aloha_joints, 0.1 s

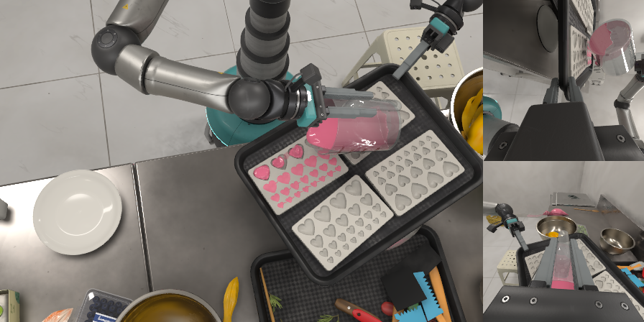R joints 79 43 -73 103 -52 39 -44, 427 70 335, 7 95 -30, 100 -8 -2, 22. L joints 129 130 -144 125 122 -49 15, 289 229 151, 54 -76 -37, 21 -30 93, 17. Torso joints 300. Camera 800 -256 1198, -33 9 -94, 19 98 2
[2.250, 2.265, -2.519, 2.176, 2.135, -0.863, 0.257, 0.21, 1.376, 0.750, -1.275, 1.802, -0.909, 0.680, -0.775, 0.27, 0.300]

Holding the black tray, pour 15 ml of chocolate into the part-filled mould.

[2.251, 2.266, -2.525, 2.173, 2.134, -0.863, 0.254, 0.17, 1.388, 0.735, -1.290, 1.817, -0.928, 0.655, -0.743, 0.00, 0.300]
